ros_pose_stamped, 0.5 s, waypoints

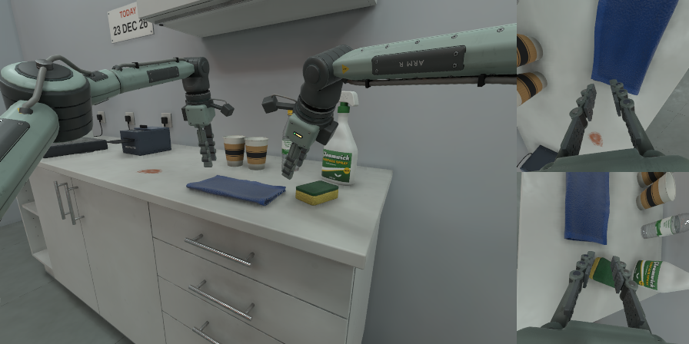R 652 263 99, 51 42 -75, 86 -15 49, 34. L 674 538 82, 25 8 -96, -88 -39 -26, 29. Camera 148 49 231, 82 50 -27, 52 -85 0
right_pose: {position: {x: 0.6524, y: 0.2627, z: 0.0987}, orientation: {x: 0.675, y: 0.650, z: 0.350, w: 0.027}}
right_gripper: {position: 0.0337}
left_pose: {position: {x: 0.6743, y: 0.5376, z: 0.0817}, orientation: {x: -0.831, y: 0.541, z: -0.084, w: 0.103}}
left_gripper: {position: 0.0292}

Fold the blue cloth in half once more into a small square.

right_pose: {position: {x: 0.5978, y: 0.1534, z: 0.1261}, orientation: {x: 0.711, y: 0.652, z: 0.262, w: 0.030}}
right_gripper: {position: 0.0446}
left_pose: {position: {x: 0.6671, y: 0.5444, z: 0.0793}, orientation: {x: -0.971, y: 0.195, z: -0.136, w: -0.009}}
left_gripper: {position: 0.0305}
